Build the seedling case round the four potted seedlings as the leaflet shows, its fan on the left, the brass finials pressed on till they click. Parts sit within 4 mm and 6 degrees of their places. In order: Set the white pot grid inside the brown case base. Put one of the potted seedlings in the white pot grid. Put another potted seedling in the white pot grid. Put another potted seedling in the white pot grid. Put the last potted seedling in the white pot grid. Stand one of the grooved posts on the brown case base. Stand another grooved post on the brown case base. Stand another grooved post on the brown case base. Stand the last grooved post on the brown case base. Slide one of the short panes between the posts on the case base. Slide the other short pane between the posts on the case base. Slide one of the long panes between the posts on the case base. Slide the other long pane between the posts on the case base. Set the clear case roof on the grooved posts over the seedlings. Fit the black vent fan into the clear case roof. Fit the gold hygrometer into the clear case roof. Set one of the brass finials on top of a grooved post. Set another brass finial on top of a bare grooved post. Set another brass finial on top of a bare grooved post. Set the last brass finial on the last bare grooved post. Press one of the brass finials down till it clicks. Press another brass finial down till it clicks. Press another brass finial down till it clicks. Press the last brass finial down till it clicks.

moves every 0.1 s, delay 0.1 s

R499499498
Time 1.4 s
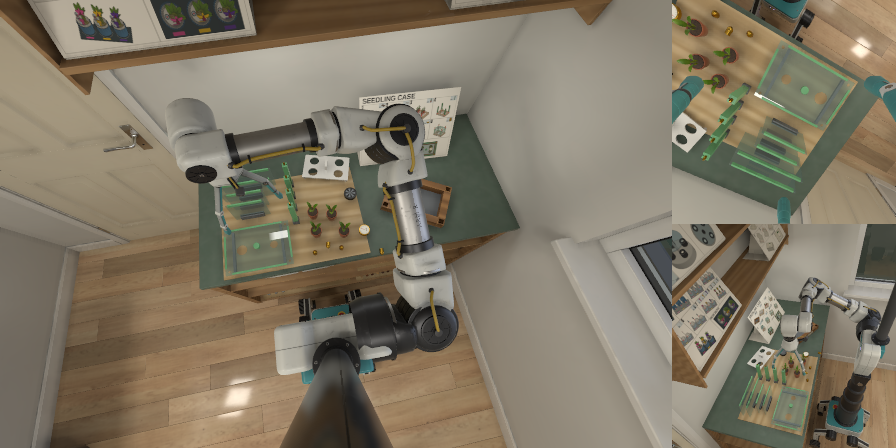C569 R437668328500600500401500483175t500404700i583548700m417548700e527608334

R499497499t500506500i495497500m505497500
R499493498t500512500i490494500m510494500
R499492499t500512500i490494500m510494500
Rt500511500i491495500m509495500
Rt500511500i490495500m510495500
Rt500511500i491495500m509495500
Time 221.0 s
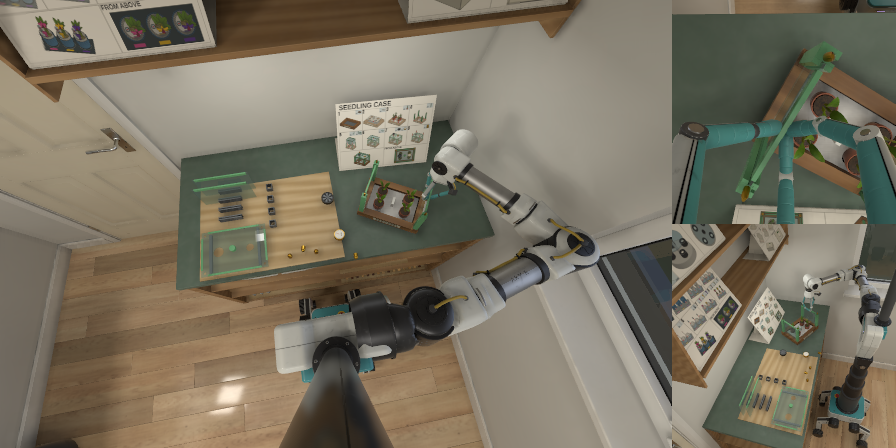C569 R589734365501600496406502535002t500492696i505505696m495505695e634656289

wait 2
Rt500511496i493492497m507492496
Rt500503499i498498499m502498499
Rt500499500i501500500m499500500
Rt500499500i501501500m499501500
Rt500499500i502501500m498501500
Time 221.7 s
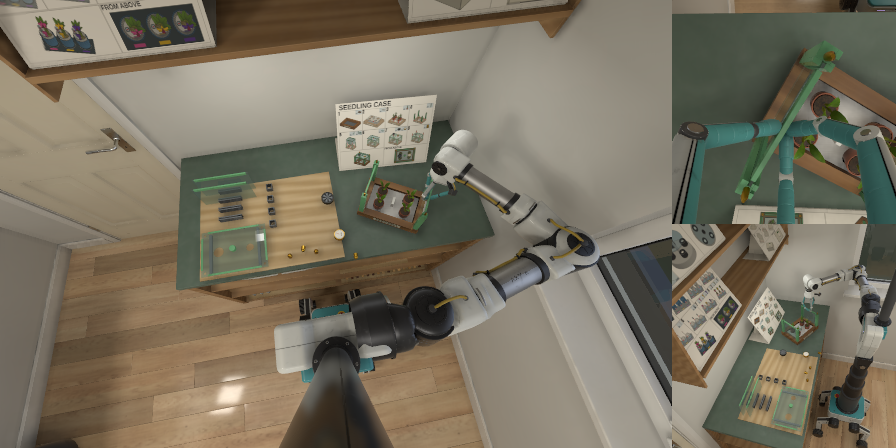C569 R589735365501600496406502535005t500490697i506506696m494506696e634656289

Rt500498500i502501500m498501500
Rt500494501i507503501m494502501
Rt500492501i509503502m492503502
Rt500495502i506501503m494502503
Rt500492502i508503502m491504503
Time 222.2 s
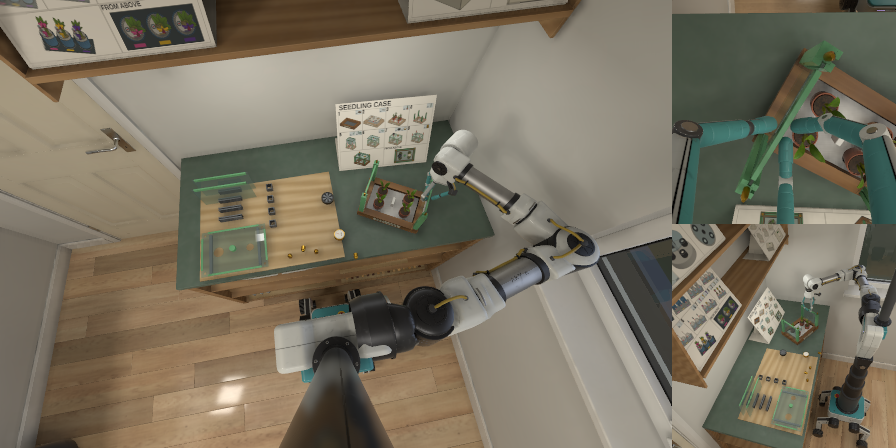C569 R589735365501600496406502535018t500484698i512509697m488509697e634656289

Ri506503501m493503501
Rm494502501
Rt500498500i503501500
hold
hold
hold
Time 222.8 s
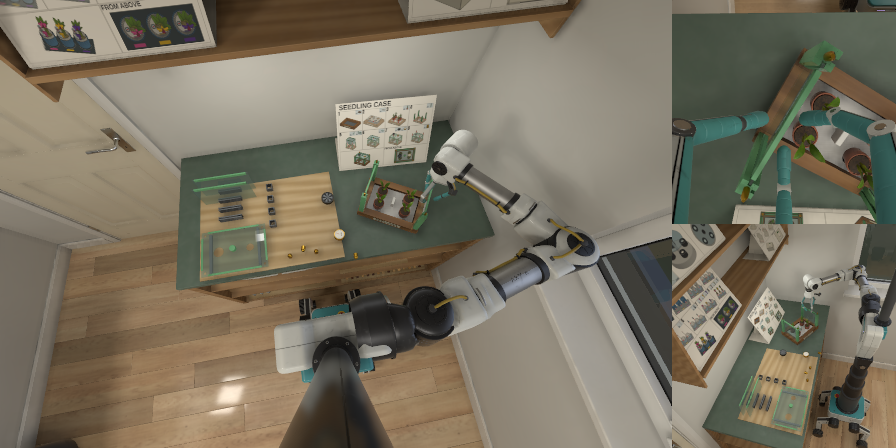C569 R589735365501600496406502535038t500475699i522512699m478512700e634656289

R499490499
R499481499
R499472499
R499469498
R499476498
hold
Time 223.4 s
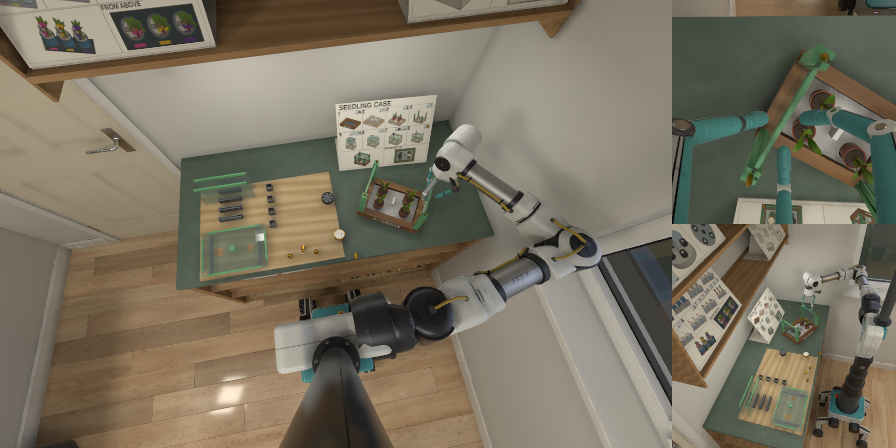C569 R589728365501600496406502535038t500475699i522512699m478512700e634655289

hold
hold
hold
R499498499
R499493499e501497498
R499485499e500494498
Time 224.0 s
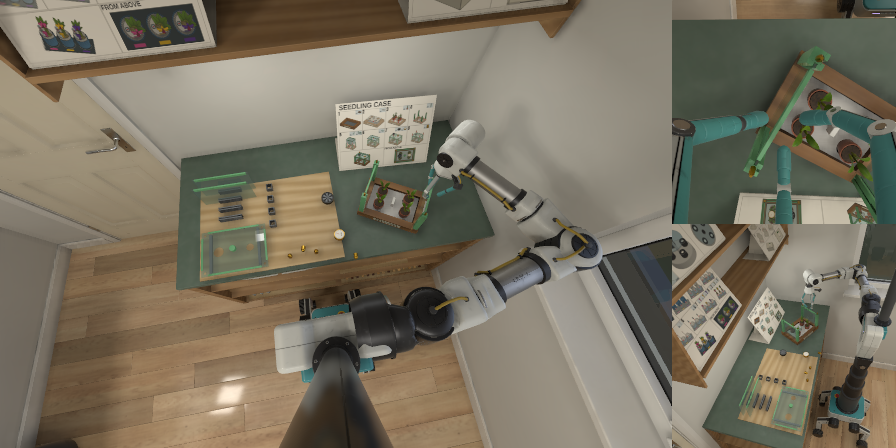C569 R589725365501600496406502535038t500475699i522512699m478512700e634655289

R499476499e500493498
R499478498e499494498
R498477499e500491499
R499479499e499489498
R499476499e499486498
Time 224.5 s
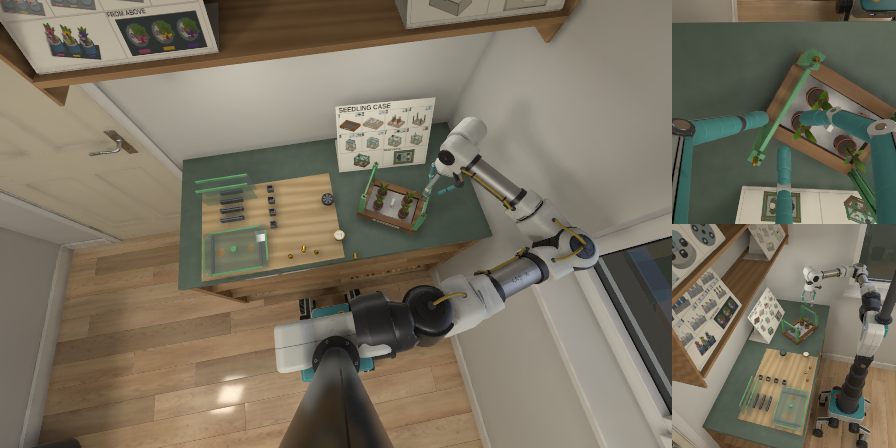C569 R589722366501600496406502535038t500475699i522512699m478512700e634657289

R499479498e500487497
R499486498e500494497
hold
hold
hold
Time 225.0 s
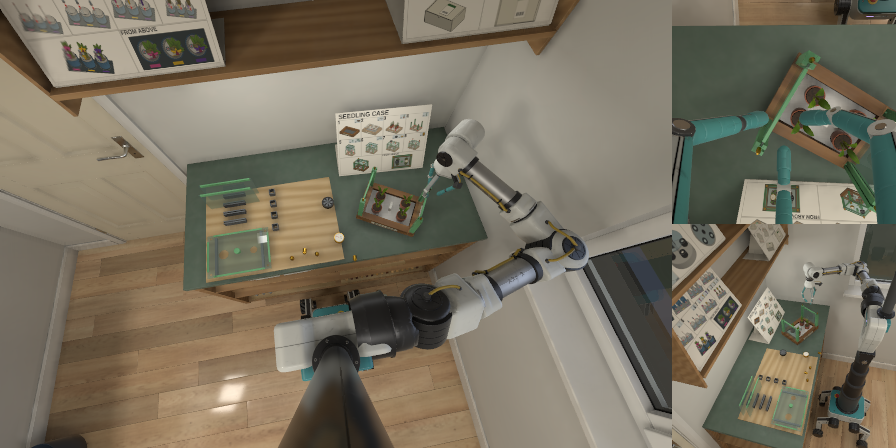C569 R589725366501600496406502535038t500475699i522512699m478512700e633663290

hold
hold
hold
B500506500
B500517500
B500530500
